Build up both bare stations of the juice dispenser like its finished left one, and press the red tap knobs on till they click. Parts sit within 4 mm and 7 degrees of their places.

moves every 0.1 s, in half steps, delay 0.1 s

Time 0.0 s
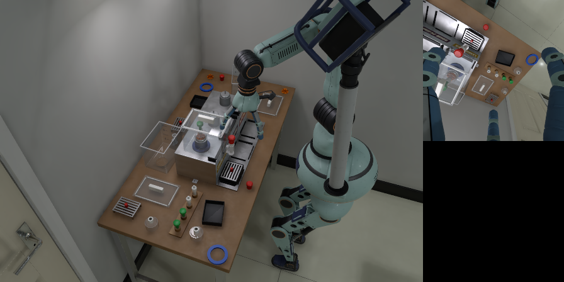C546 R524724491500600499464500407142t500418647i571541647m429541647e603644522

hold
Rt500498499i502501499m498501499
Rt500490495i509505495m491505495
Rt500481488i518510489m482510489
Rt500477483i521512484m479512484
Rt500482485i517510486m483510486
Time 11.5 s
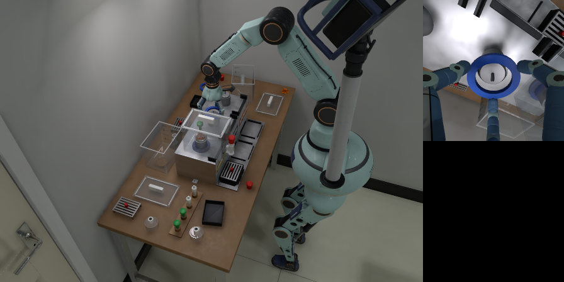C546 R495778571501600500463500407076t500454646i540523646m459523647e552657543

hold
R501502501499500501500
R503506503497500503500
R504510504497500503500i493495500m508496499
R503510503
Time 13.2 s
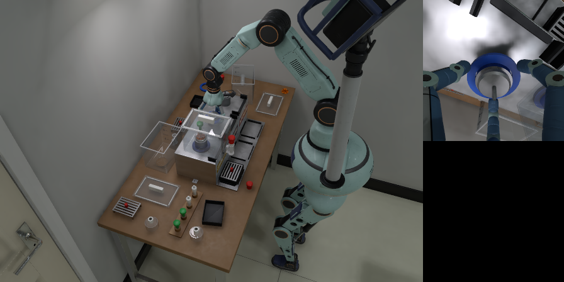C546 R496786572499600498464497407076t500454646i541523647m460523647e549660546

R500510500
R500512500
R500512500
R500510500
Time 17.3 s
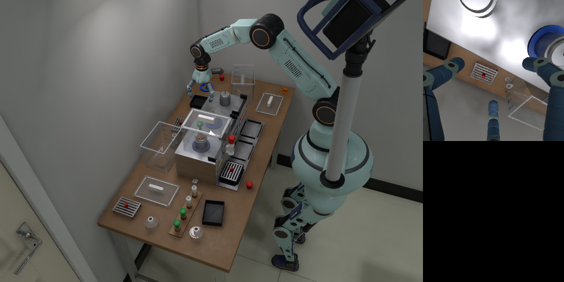C546 R482775600500600499464499407094t500445646i547527647m453527647e545671557

R492504503
hold
hold
hold
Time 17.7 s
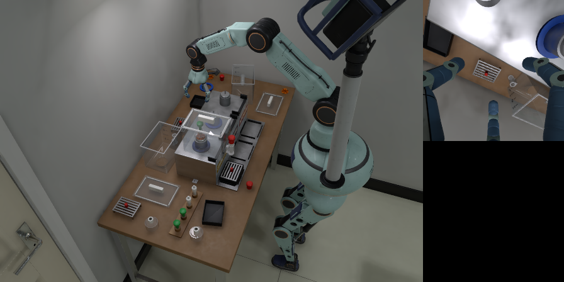C546 R479777601500600500464500407094t500445646i547527647m452527647e543674558

B500499500
B501496500
B503491500
B504487500
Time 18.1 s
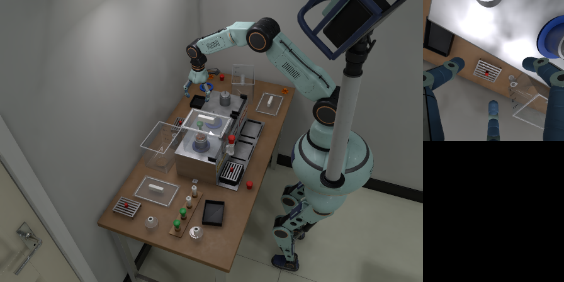C546 R479777602500600501464500407094t500445646i547527647m452527647e543674559

R500502503 B505484500
B506481500
B507478500
B508475499
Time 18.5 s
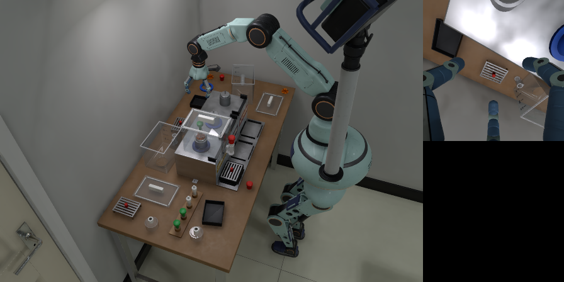C546 R479777610500600500464500407094t500445646i547527647m452527647e544674566

B508472499
B509469500
B510467500
B510466500
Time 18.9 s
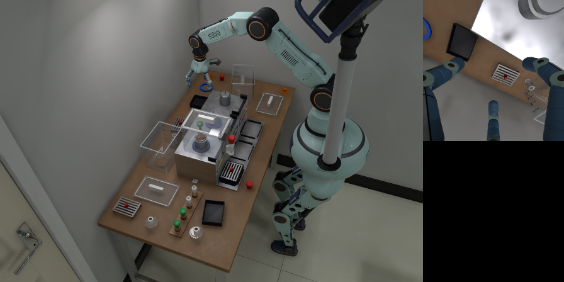C546 R481777623500600500464500407094t500445646i547527647m452527647e545674579

B511464499
B511463499
B512462500
B512463500
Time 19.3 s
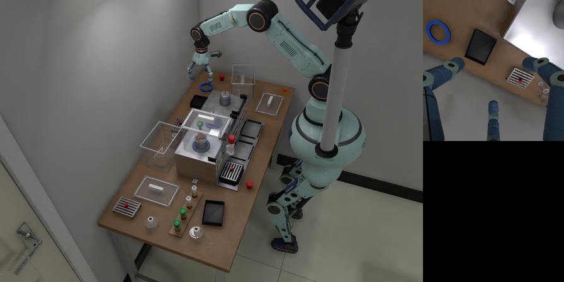C546 R482777640500600500463500407094t500445646i547527647m452527647e546674595

B511462500
B511462499
B511463499
B511465500
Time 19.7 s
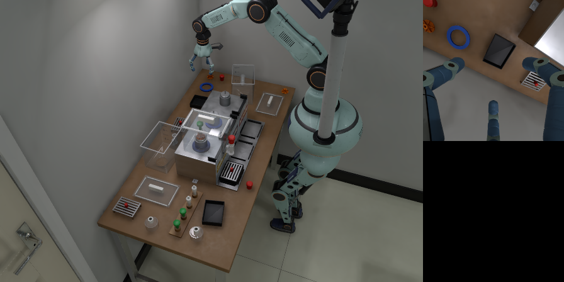C546 R484777658500600500463500407094t500445646i547527647m452527647e548674613

B510466500
B510467500
B509470500
B509472500
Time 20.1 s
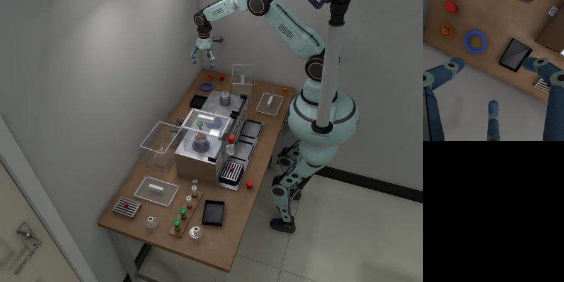C546 R485777674500600500463500407094t500445646i547527647m452527647e549674629

B508475499
B507478499
B505481500
B504484500
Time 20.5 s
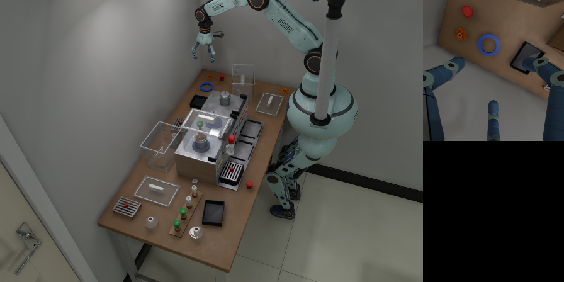C546 R486777685500600500463500407094t500445646i547527647m452527647e550674641

B504488500
B503492500
B501496500
hold
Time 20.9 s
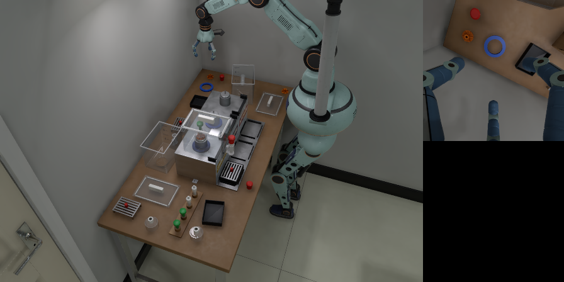C546 R486777690500600500463500407094t500445646i547527647m452527647e551674647

hold
hold
hold
hold
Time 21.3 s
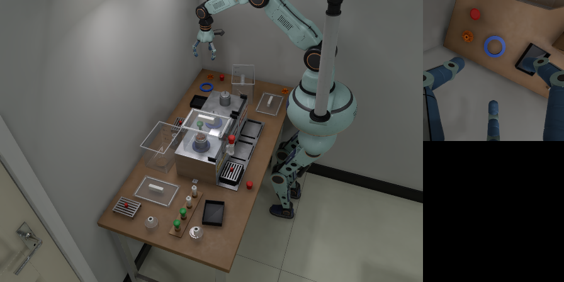C546 R487777690500600500463500407094t500445646i547527647m452527647e551674647

hold
R499524499
R499552499
R497580497
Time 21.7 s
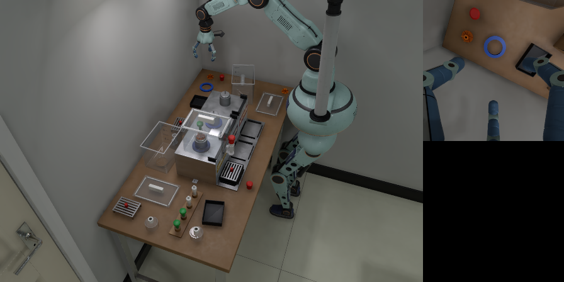C546 R486781690500600500463500407094t500445646i547527647m452527647e550675647

R494598497
R496608496
R496606496
R496600496
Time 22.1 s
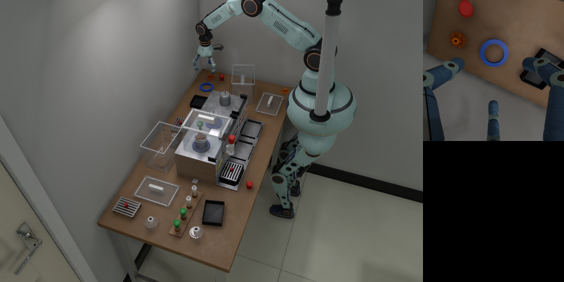C546 R486802689500600500463500407094t500445646i547527647m452527647e545686650

R497592497500500500500
R499572499
R499548499
R500522500
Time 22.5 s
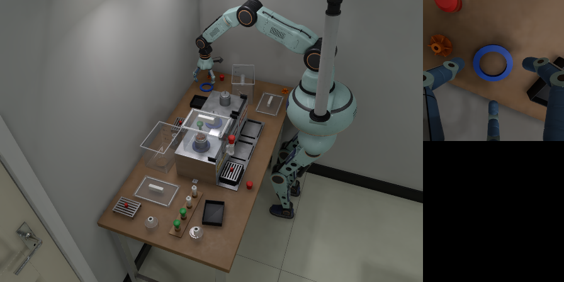C546 R485820689500600500463500407094t500445646i547527647m452527647e540700653

R500506500
hold
R500500500
R500502500
R501512501500498500500
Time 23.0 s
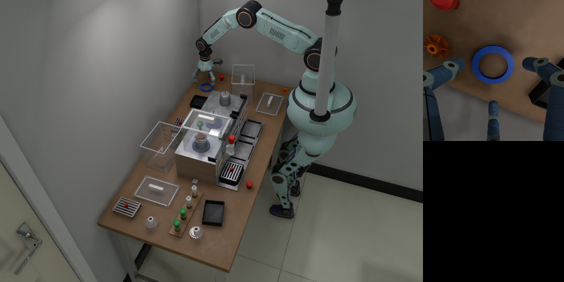C546 R485822689500600500463500407094t500445646i547527647m452527647e540702653

R501524501
R501532501
R500534500
R500530500
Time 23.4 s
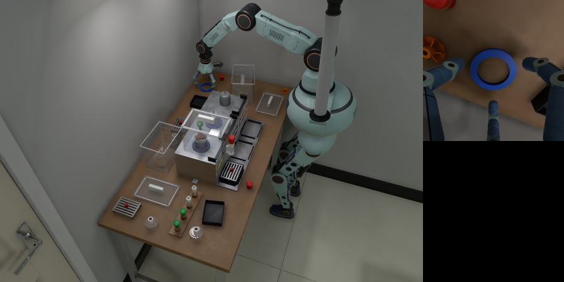C546 R485827689500600500464500407094t500445646i547527647m452527647e539706653

R500524500
R500522500
R500518500
R500516500
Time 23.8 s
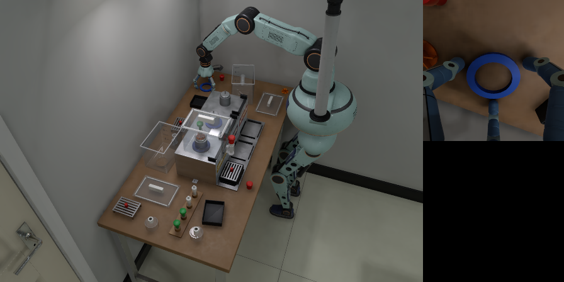C546 R485832689500600500464500407094t500445646i548528647m453527647e538710654

Rt500506500i494497500m505497500
R501512499t500512500i489494500m510493500
Rt500512500m511493500
Rt500512500i489494500
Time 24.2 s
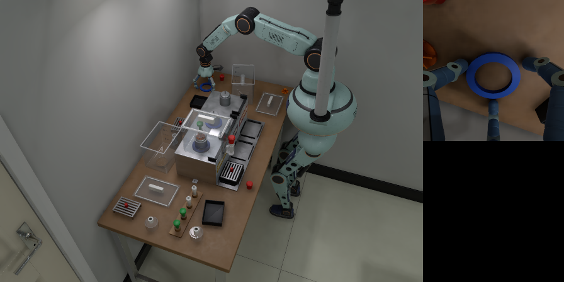C546 R485832689499600499464499407085t500453647i546526646m456526646e538711654

Rt500505500i489494501m510495501
R501510499t500501500i497499501m502499501
Rt500504499i493496500m507496499
Rt500505499i492496499m508496499
Rt500506499i491495499m509495499
hold
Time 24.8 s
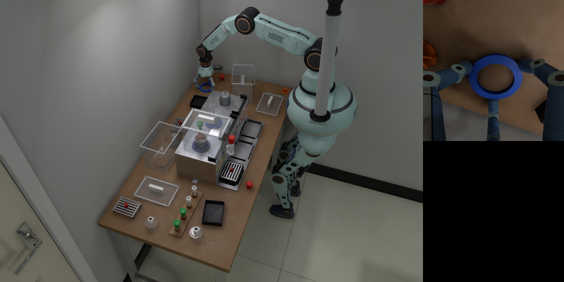C546 R485832689500600500464499407076t500457647i543524646m460523646e538711654

hold
R504484496
R504454490
R504426476
R511416458
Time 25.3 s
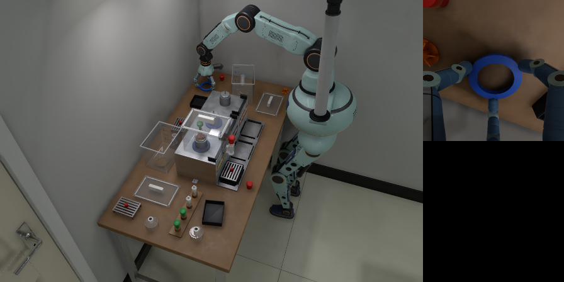C546 R485828688500600500464500407076t500457647i542524646m460523646e539706653

R517414446
R520418438
R520422435
R520424432
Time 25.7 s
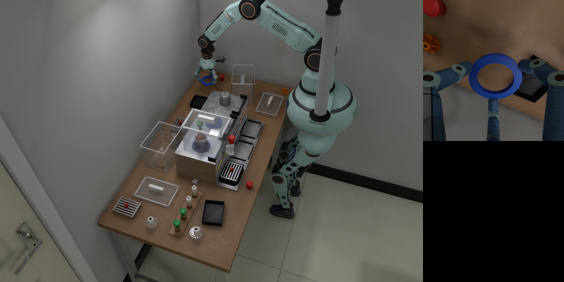C546 R488810677500600501464500407076t500457647i542524646m460523647e542686646

R521424431
R522426429
R522428429
R521430428
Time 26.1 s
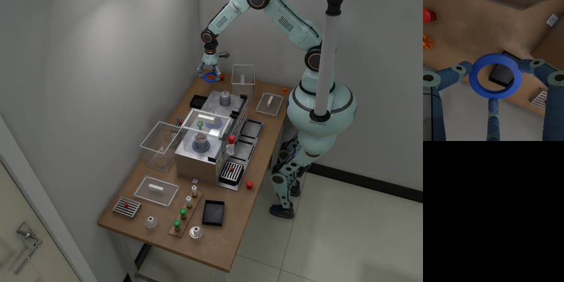C546 R493793662500600501464501407076t500457647i542524646m460523647e549669635

R521434425
R524438422
R524442419
R524444416
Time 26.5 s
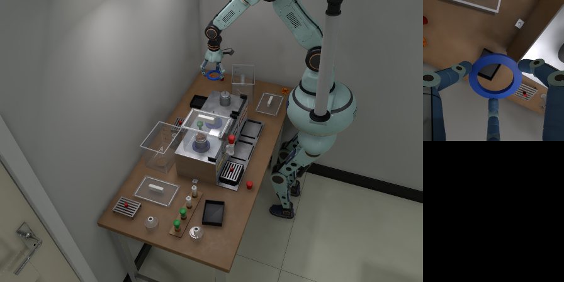C546 R497780647500600501464501407076t500457647i542524646m460523647e558656625

R527452414
R528466409
R528488407
R527510411
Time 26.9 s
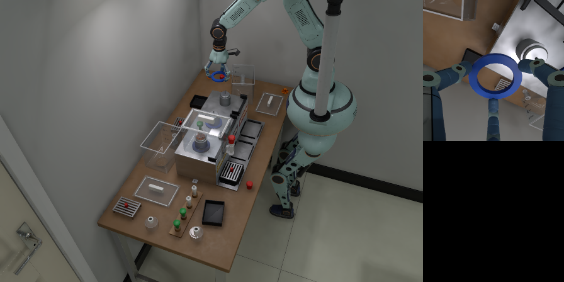C546 R504768626500600501464501407076t500457647i542524646m460523647e568647615

R521532431497502500500
R514548452
R508548472
R504538487
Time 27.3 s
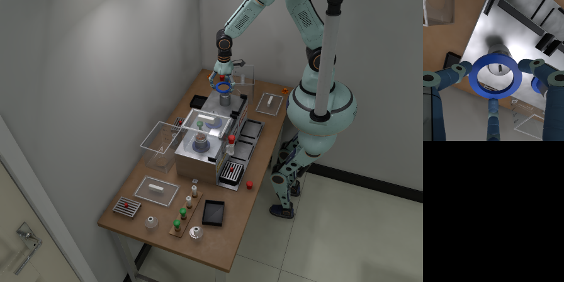C546 R509774610500600500463500407076t500457647i542524646m460523647e567647610

R501520496
R501506499
hold
R500500500
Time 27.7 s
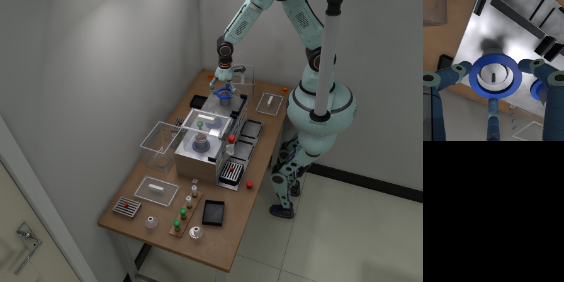C546 R509779608500600500463500407076t500457647i542524646m460523647e564649609

hold
R503504503
R506506506
R504508504499500501500
R501510501
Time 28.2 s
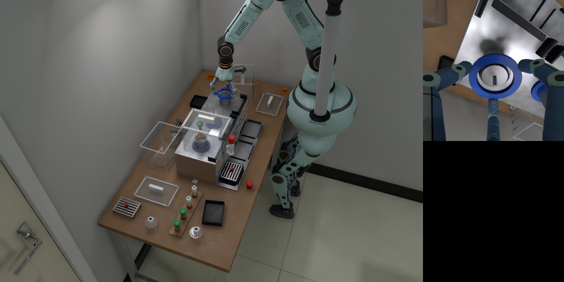C546 R510780609500600500463500407076t500457647i542524646m460523647e564649609

R500510500
R500510500
R500512500
R500512500
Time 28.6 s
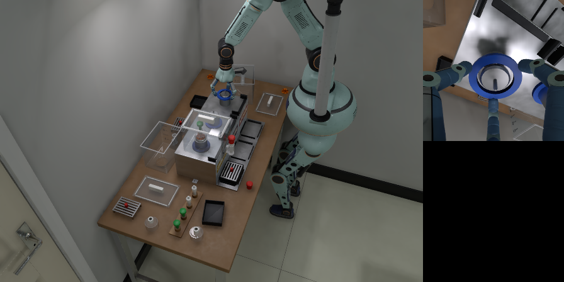C546 R510782609499600499463499407076t500457647i542524646m460523647e563650610

R500510500
R500510500
R500512500
R500512500
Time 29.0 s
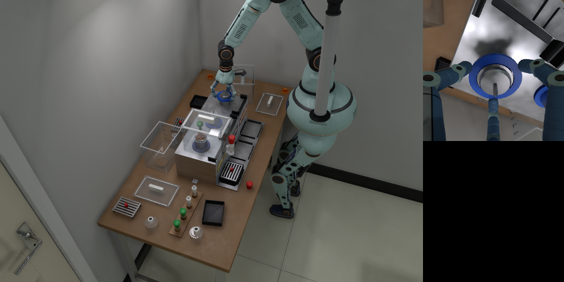C546 R510785609499600499463499407076t500457647i542524646m460523647e561651610

R501510501
R501510501
R500512500
R500512500
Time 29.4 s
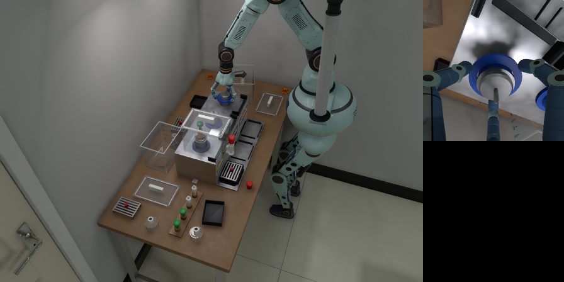C546 R510787609499600499463499407076t500457647i542524646m460523647e559652610

R500510500
R500510500
R500512500
R500512500
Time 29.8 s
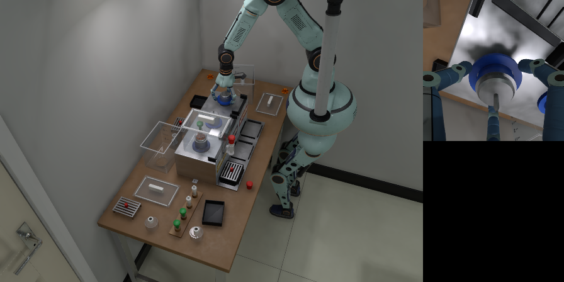C546 R510790609499600499463499407076t500457647i542524646m460523647e558654610

R500510500
R500510500
R500512500
R500512500
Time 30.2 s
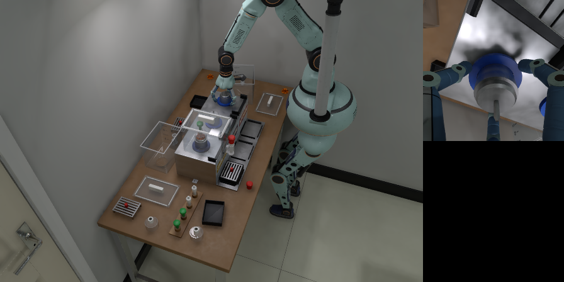C546 R510792609499600499463499407076t500457647i542524646m460523647e556655610

R500512500
R500510500
R500510500
R500508500
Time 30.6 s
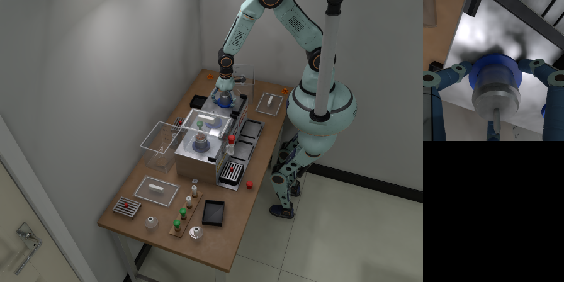C546 R510795609499600499463499407076t500457647i542524646m460523647e554657610

R500500500
hold
hold
hold
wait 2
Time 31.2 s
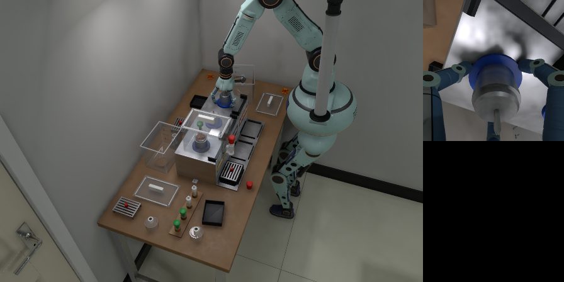C546 R510795609499600499463499407077t500456647i543524646m459523647e554657610

Rt500504499i494496500m506496499
Rt500502500i498499500m502498500
Rt500499500i501500500m499500500
Rt500497500i502502500m497502500
Rt500495500i504503500m496503500
Rt500490500i506504500m494504500
Rt500493500i506504500m496502500
Ri505503500m498501500
R500498500i502501500
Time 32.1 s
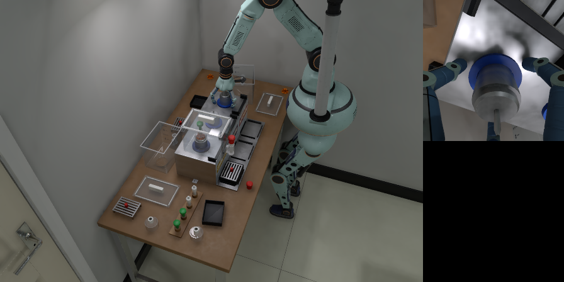C546 R510795609499600499463499407091t500447647i548528646m454526647e554657610

R500478500i499500500
R500452503t500505500i495497500m504498500
R501428510t500512500i489494500m511494500
R503414520t500512500i489494500
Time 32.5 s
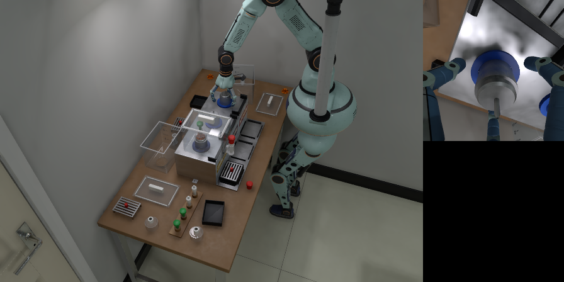C546 R510790610499600499463499407092t500448647i549528646m454526647e558654610

R503422542t500512500i489494500m510494500
R504442566501502499500t500512500i490494500m511494500
R504466589501504499500t500512500i490494500m511494500
R502486603501506499500t500512500i490494500m511494500
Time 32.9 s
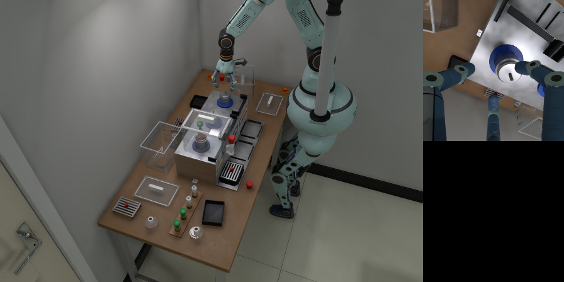C546 R511773619499600499462499407062t500463647i536521646m467519647e569646613

R500504607t500505500i490494500m509495500
R496518606500504500500t500505500i490494500m505497500
R493528606500506500500t500504500i496498500m504498500
R490532606501506499500t500503500i496498500
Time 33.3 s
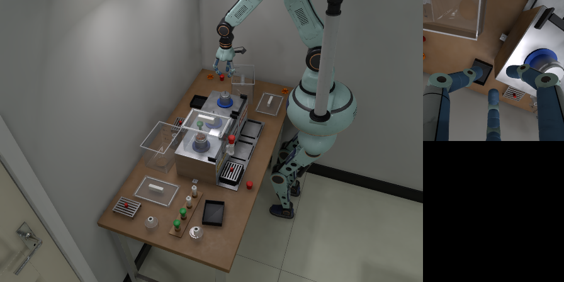C546 R511773642500600499459499409038t500473647i524514647m478513647e568648622

R488536603t500507498i492496497m509495497
R483540599503504500500t500501500i498499500m501500500
R480544596503506500500t500499500
R478550596
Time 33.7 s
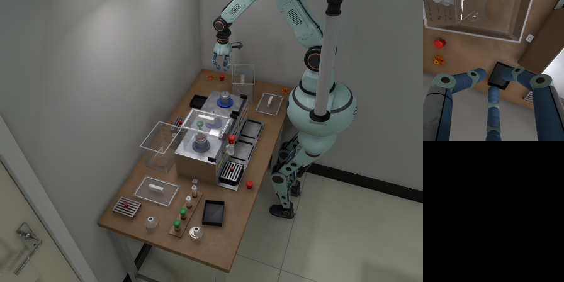C546 R509780662500600499457499410026t500479646i519511645m483510646e561657635

R473554592501504501500
R471556589501504501500m499500500
R471558586503504500500
R468560584503504500500
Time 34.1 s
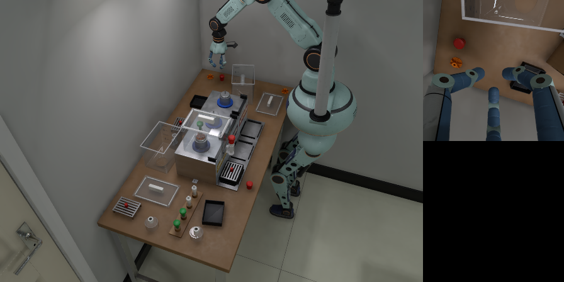C546 R503792685500600499453499412031t500476646i520512646m480512647e554671648

R463564582501504501500
R463566579501504501500
R463568571501504501500
R468568561
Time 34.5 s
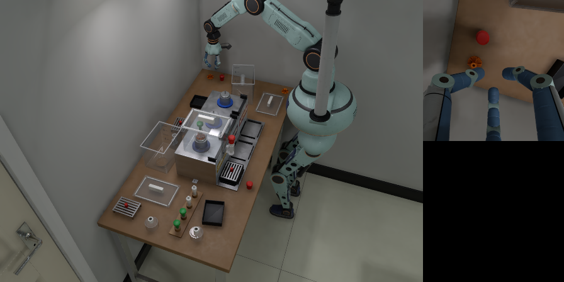C546 R496806704501600499451499413031t500476646i520512646m480512647e548692659

R476558541503502503500
R485544524
R490522510
R496508501
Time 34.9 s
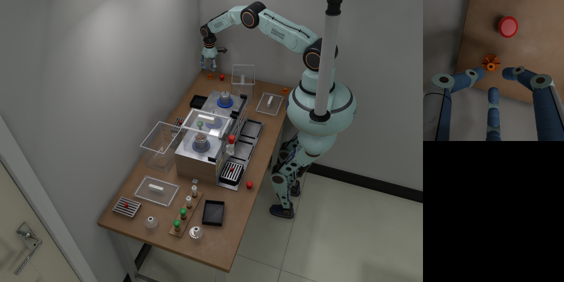C546 R491818714500600499449500414031t500476646i520512646m480512647e546710665

hold
hold
R501516501501500499500
R503530503
